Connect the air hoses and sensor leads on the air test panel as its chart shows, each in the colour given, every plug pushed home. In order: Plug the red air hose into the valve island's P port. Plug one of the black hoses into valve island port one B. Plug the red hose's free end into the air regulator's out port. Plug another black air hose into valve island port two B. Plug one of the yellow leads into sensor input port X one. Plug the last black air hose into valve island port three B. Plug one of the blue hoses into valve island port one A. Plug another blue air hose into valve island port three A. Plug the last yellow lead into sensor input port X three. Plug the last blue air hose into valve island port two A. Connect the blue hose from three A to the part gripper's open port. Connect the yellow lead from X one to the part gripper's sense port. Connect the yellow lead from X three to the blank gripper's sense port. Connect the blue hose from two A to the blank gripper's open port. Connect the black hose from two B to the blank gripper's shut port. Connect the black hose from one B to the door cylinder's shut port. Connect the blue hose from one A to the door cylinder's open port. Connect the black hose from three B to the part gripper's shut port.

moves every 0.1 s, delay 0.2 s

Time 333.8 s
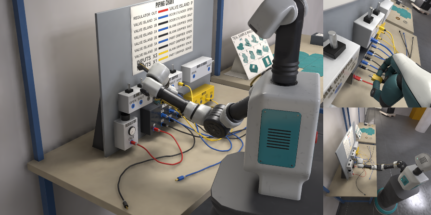C524 R495687689477596517561501580001t518535606i518557608m507545562r490543556l478542550e549670612

R493500504t503523485i505478485r500500499
R497499501t503519488i504482488m500501499r500501499
Rt502515492i503485492m500501498r500501498l500500499
Rt502512494i502489494
Rm499500500r499500500
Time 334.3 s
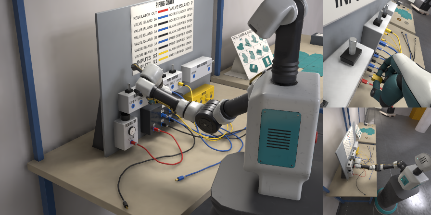C524 R490689694476595518561500579001t518535606i518557608m507545562r490543555l478542550e543666612

Rl501500501
R500498499
R500496501501500501500
R499494503501500503500m501499501
R499494503
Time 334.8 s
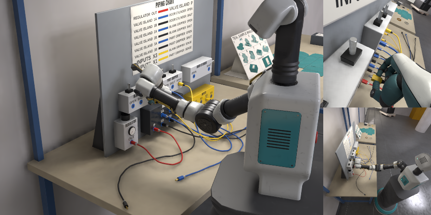C524 R490689694476595518561500579002t518534606i518557608m506546561r489544555l478543550e543666611

R499496502
R498497501501500500500
R497497501
R496497501
R496498502
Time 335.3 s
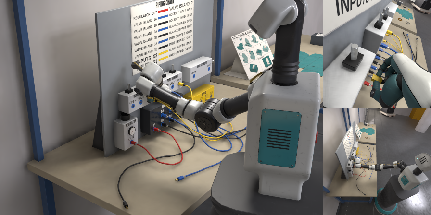C524 R489688696474595520561500579002t518534606i518557608m507545562r489544555l478543550e542665612

R497498501
Rt503514492i503488493l500499500
R499498500t503517490i503485491
Rt504519489i504483490
Rt504521487i504481488
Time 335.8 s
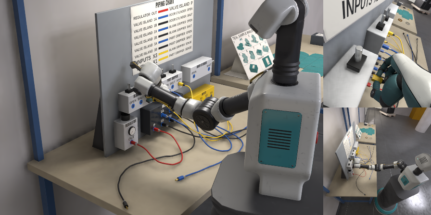C524 R487687696474595520561500579002t517534606i518557607m507545562r489544555l478542550e540663612

Rt505524485i505479486
Rt505525483i506478484
R498498499500502500500
R496497499500504500500
R494497500500504500500
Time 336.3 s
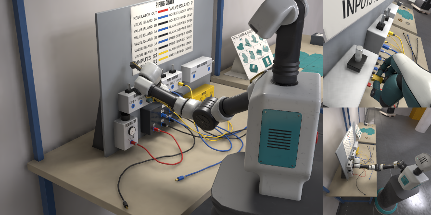C524 R487687697474595520561500579001t517535606i518557607m507545562r489544555l477542550e540663612

R493497501500503500500
R492497501
R492497502500501501500
R492497502500501501500
R491497501
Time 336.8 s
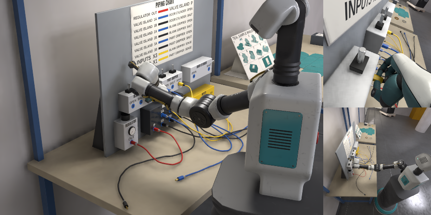C524 R486687697476595521565500576001t517536605i518558607m507545562r489544555l477542550e537660611

R492497500501501500500
hold
hold
R494496499500500500500
hold
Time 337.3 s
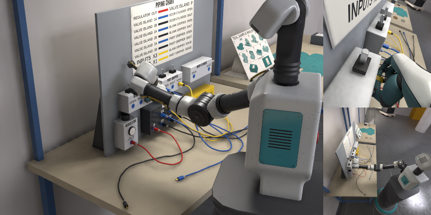C524 R485687697476594522567500574000t517536605i518558608m507545562r489544555l477542550e535659611

hold
R496497498
R498497497
R500498496
R501498495
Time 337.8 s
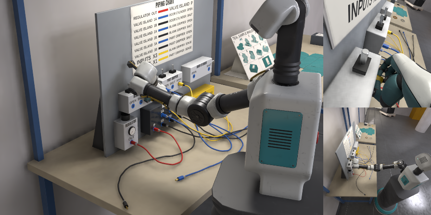C524 R485687697476595522567500574000t517536605i518558608m507545562r489544555l477542550e535659611

R501498495
R501498496
hold
hold
R501498496
R502498496
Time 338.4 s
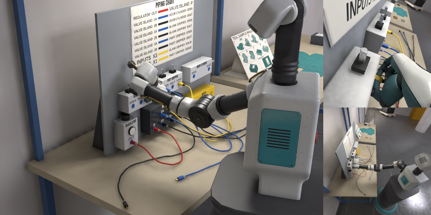C524 R486688697476595522567500574001t518536605i518558608m507545562r489544555l477542550e536661611

hold
hold
R501497498t504524485i506477483
hold
hold
hold
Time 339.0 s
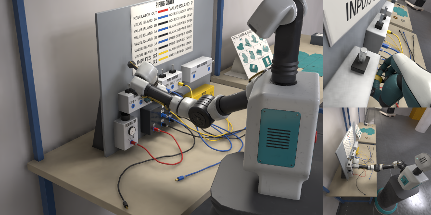C524 R486687697476595521567500575001t519535606i518558608m507545562r489544555l477542550e537661611

R501498498
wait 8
Rt502514492i503486491
Rt500501499i500498499
Rt500498500i500501500
Rt500496500i499503500
Rt500493501i499507499m500499502r500499502l500499501
Rt499492502i499508499m500499506r500499504l500499503
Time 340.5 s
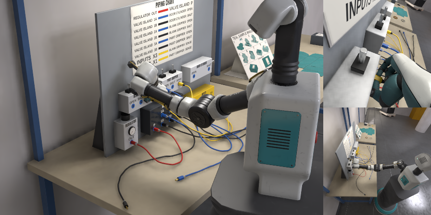C524 R486687697476595522567500575003t519534606i518559608m507545562r489544555l477542550e537660611

Rt499497500i499505500r500499505l501498506
Ri500501500m499500506r500499504l501500504
R502496498m499500506r501497504l501500502
R504493496i500499500m500500505r501498504l501500502
R506489493500499500500m500500503
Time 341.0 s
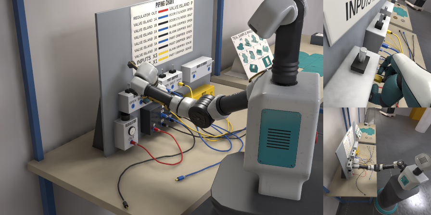C524 R486688697476595522567500574013t518527607i517567607m507544569r489542561l478540555e537660611

R508485489500498500500r500500502
R511482485500496500500m500500501r500500502l500500502
R514480478500493500500
R518481471500489500500
R520485464500485501500l500499501
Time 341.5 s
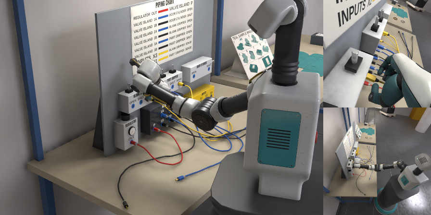C524 R488683693475594521565500576012t518527606i517566608m506543574r490540565l479540558e540664611

R521491458500482501500
R521496454499480500500
R521500452499479500500
R520504453499478500500
R520509455500478500500
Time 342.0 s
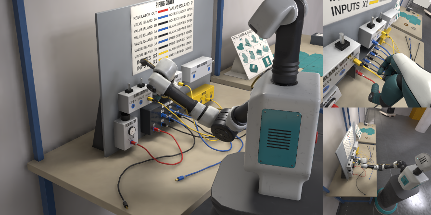C524 R497678677470594515545500589012t518527606i517566608m506543574r490540566l478539560e559676612

R519514456500478500500
R518519457499479501500
R517523458499479501500
R516526460499478500500
R515530462499478500500
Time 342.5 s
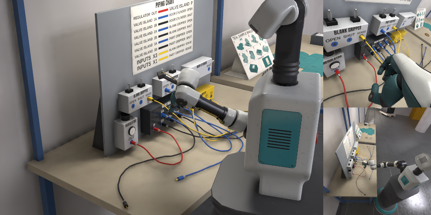C524 R507683655466594504511500599012t518527606i517566608m506543574r490540566l478539560e589678615

R512534465499478500500
R509539469498478501500
R507543473498478501500
R506546477499478501500
R505548480500479501500
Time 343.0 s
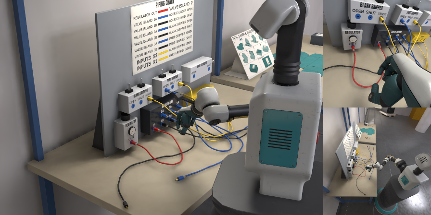C524 R515698638467594492476500597012t518527606i517566608m506543574r490540566l478539560e617658624

R505547481500479501500
R505544483500480501500
R505538486500483501500
R503530489500487500500
R502521492500491500500
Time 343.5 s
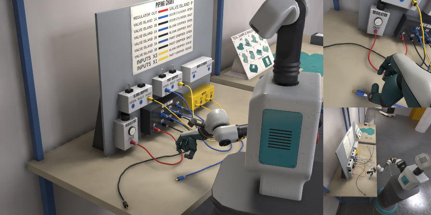C524 R518719628471593480444500583012t518527606i517566608m506543574r490540566l478539560e627668610

R500511495500495500500
R500505497500497500500
hold
hold
hold
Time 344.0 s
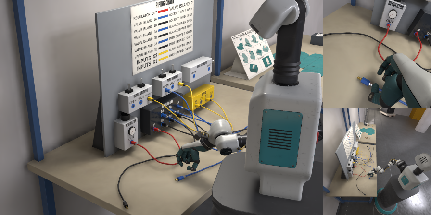C524 R520729625473593476433500574012t518527606i517566608m506543574r490540566l478539560e628673603

hold
hold
R498500500
R497500500
hold
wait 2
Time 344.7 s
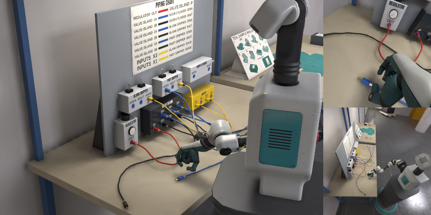C524 R519729625473593476433500574012t518527606i517566608m506543574r490540566l478539560e627674603

R497504498500502500500
R495509495500504500500
R493515492500507500500
R491518490500507500500
R491519491500506500500
R493516494
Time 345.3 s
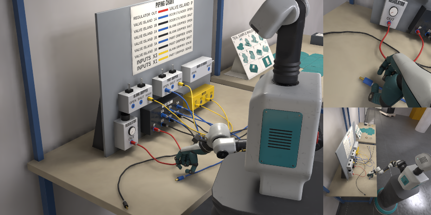C524 R518733624472593477436500577012t518527606i517566608m506543574r490540566l478539560e625680595

R496512497
R498508498
hold
hold
Rt499500501
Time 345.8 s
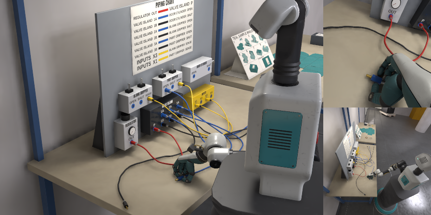C524 R515740621471593478440500580012t518527606i517566607m506543574r490540566l478539560e620688584

Rt500504501i501496501
hold
Rt500504500i501495500
R499502500i500495500
Rt499502500i500495500
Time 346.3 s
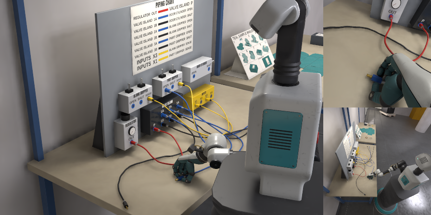C524 R516740621471593478440500580008t518530606i518563608m506543574r490540566l478539560e620688584

Rt499498500i500495500
Rt500499500i499500500
Rt501509496i502492495m500500499r500500499l501500499
Rt502519491i503485490m500500497r500500497l501500497
Rt503525486i505479485m500500497
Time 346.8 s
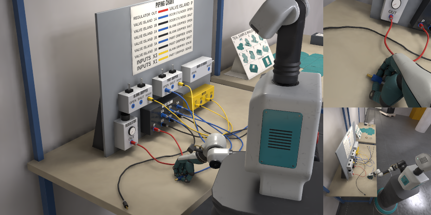C524 R515740621471593479440500580005t518531606i518558607m506543574r490540566l478539560e619688584

Rt502523487i504480486m500500497r500500497l501500497
Rt502524486i504478485m500500497r500500497l501501497
Ri505478486m500500497
Rm500500497r500500497l500500498
Rt503523485i505478485m500500497l500500498
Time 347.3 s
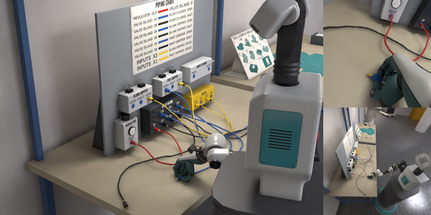C524 R515740621471593478440500580000t518535605i519557606m506544570r491540562l479539555e619688584

Ri505478484m500500497r499500497l500500498
R500498499
R500494500m500501497r500501498l500501499
R499487500500501499500
R498480501500503499500t502520488i504481487m500501498l500501499
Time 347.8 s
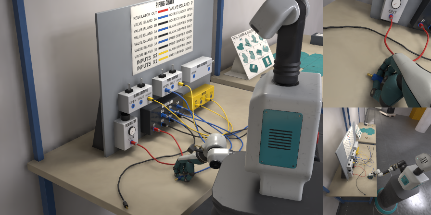C524 R515740621471593478440500580000t518535605i519557607m507544565r490540558l479540552e620688584

R496472503500506500500t502515491i503484490m500501498r500501498l500501498
R495466505500510500500t501511494i502488493m500501498
R492460508500514499500t501510495i502489494r499501499l500501499
R491458510500518498500m500500501r499502500
R489455513501520498500t503513493i498487492
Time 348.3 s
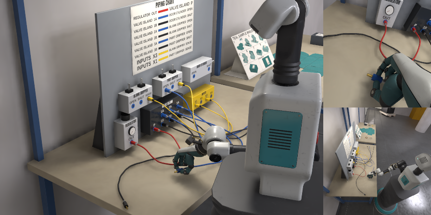C524 R515730623470593480446500584001t518535606i521557608m507546561r491541556l478541550e620687588

R489456513500521498500t504515491i501484489l500500501
R488456514500521498500t504518489i502482487
R487457515500522498500t504520488i503480486
R485459518501522498500t504522486i505479484
R483462520500522498500t504523485i505478483
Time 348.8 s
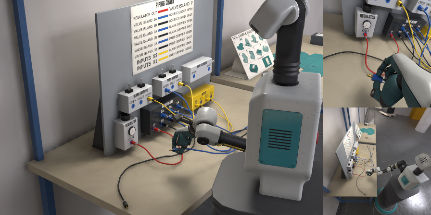C524 R510710629467594490476501597001t518535605i519557608m506546562r490543556l478542551e606691590

R481465524500522498500
R479468527500522498500t504522486
R478472529501522498500
R477474530500522498500
R476476531500522498500
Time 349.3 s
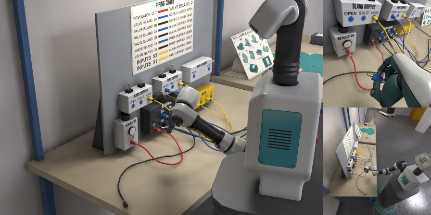C524 R503693640468595502512502599001t518536605i519557608m506546562r490543556l478542551e577693591

R476478532500521498500t504521487i505479484
R476483532501520498500t503517491i504482488
R476489531501519499500t503519489i504480486
R476496528501516499500t503521487i505478484
R477501525501512500500t504522486i506477483
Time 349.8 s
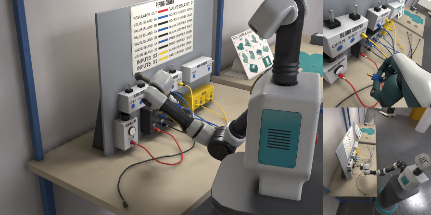C524 R491683656474596512545501589001t518535605i518557608m506546562r490543556l478542551e550683596

R478506521501507500500
R479509518501504500500
R482509513
R485507510
R490504507
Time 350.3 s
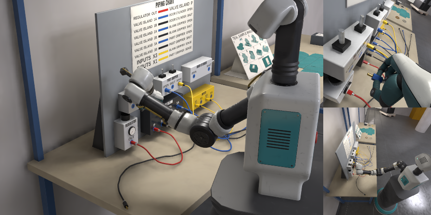C524 R480685669478596517561500579001t518535605i518557607m506546562r490543556l478542551e536672598

R493502504t503519490i505480486
R497500501t502515493i504484489m500500499r500501499l500500499
Rt502510495i503487492
Rt502509496i503489493
Rl501500500
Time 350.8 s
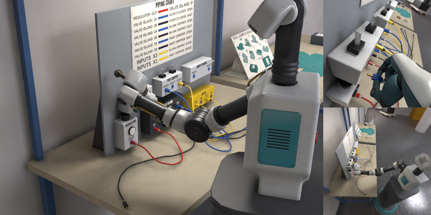C524 R475688672478596518561500579001t518535605i518557608m506546562r490543556l478542551e532668598

Ri500488493m500500501
hold
Ri494489492l500500501
R502498498
R503497498t504510495r500500501
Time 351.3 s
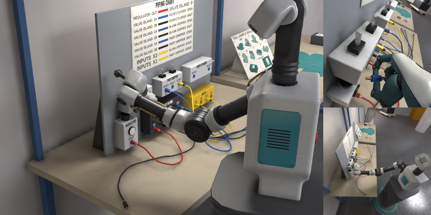C524 R475688673478596518561500579001t517535605i527555608m506546562r490544555l478542550e532668598

Ri501488492
Ri502489493
hold
hold
hold
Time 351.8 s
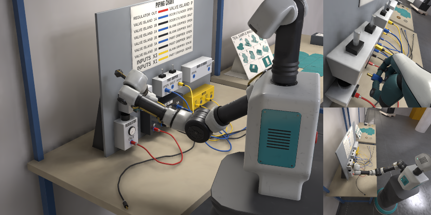C524 R476688672478596518561500579002t519534606i519557608m506546562r490544556l478542551e532668598

hold
hold
hold
hold
hold
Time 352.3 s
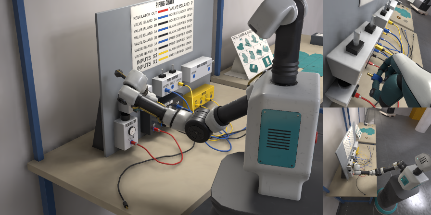C524 R476688672478596518561500579002t519534605i518557608m506546562r490544556l478542551e532668598

R498498501498498497500
R495497503496497495500
R493496504496497496500
R493497504
R494498504
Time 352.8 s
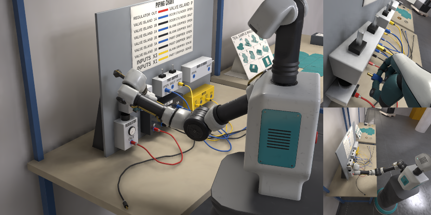C524 R475688673480597515559500581002t519534605i519557608m506546562r490544556l478542551e531666599

R495498503
R497497501
Rt502512495i503486491
Rt503515493i504484489
Rt503517491i504482487
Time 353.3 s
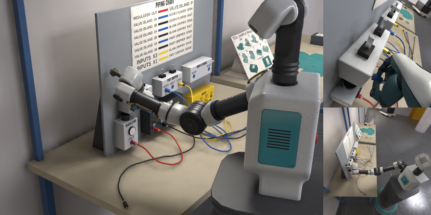C524 R472688675482597513558500581002t519535605i518557608m506546562r490544556l478542551e528662600

Rt504520489i505480485
Rt504522487i506478483
Rt504523486i506478482
hold
Rt504522487
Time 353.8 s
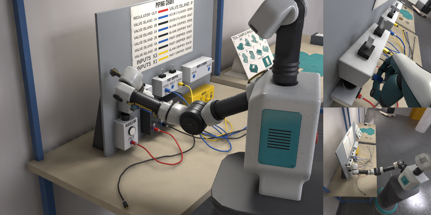C524 R472688675482597513558500581001t518535605i519557607m506546562r490544556l478542551e528662600

hold
R498497499
R496497500500502500500
R494497500500503500500
R492497501500504500500
R491497501
R490496501501502500500
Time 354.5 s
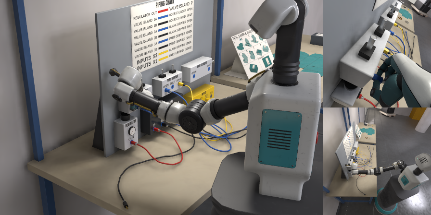C524 R472688675482597513560500580001t519535605i519557607m506546562r490544556l478542551e526660600

R490497501
R489497501500501501500
R489497501500501501500t503522485i505477483
R489497501
R491497498
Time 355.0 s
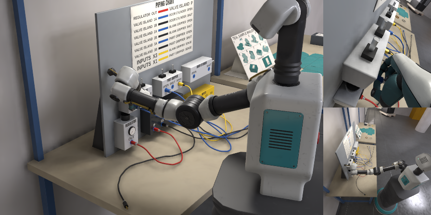C524 R470688676483598514563500577001t517536605i518557607m506546562r490544556l478542551e524656600

R492497498500500500500
R492497498
hold
hold
R495497497
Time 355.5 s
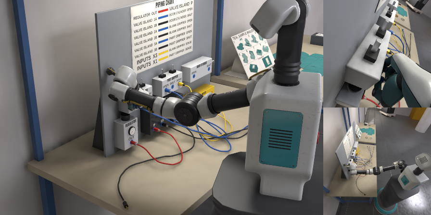C524 R469688676483598514565500576000t516537604i518559608m506546562r490544556l478542551e522653600

R498497496
R501497496
R502497495
R502497495
hold
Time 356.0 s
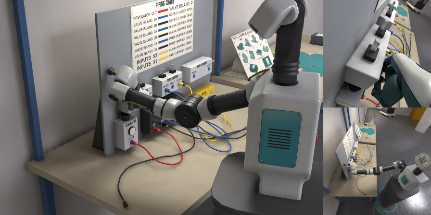C524 R470688676483598514565500576000t517537604i519559608m506546562r490544556l478542551e523655600

hold
R502497498
hold
hold
hold
Rt502519489i504479485
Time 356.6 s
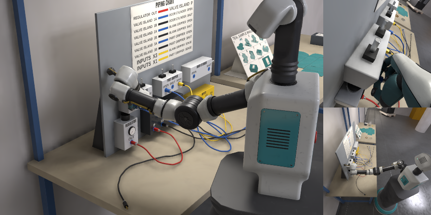C524 R470688676483598514564500577000t517537604i519558608m506546562r490544556l478542551e524656600

Rt501508496i502490495
Rt500499500i500500501
Rt500497501i499502500
Rt500496500i499504499
Rt500492501i499507498m500499504r500498503l501498502
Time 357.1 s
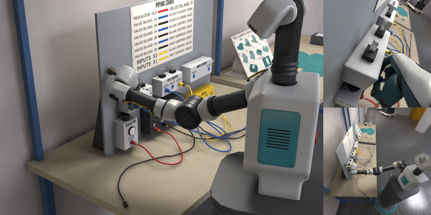C524 R470687676483598514564500577002t517535605i519560609m506546562r490544556l478542551e524656600

Ri499507498m500499506r500499503l500499503
Rt500497501i499503500m500500506r500498506l501498505
Rm500500506r500500504l500500504
R502495497m500499505r500500503l501500502
R503492494i500499500m500499504r500500502l500500502
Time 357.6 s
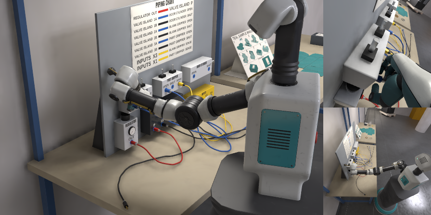C524 R470688676483598514564500577013t517528606i517567608m506545569r490542561l478540555e524656600

R505488491501499500500r500500502
R507484490500498500500l500500502
R507481486500495501500m500500501r500499501
R506480483500491501500r500499501l501500501
R503484477500486501500r500499501
